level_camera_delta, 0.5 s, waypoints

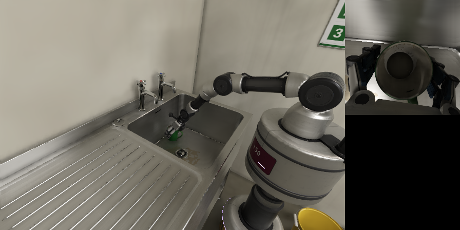R 42 793 1015, -33 89 31, 68 0 73, 96. Camera 840, 3 53 85, 100 -6 0

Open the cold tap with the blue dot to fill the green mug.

R521442481500500500500
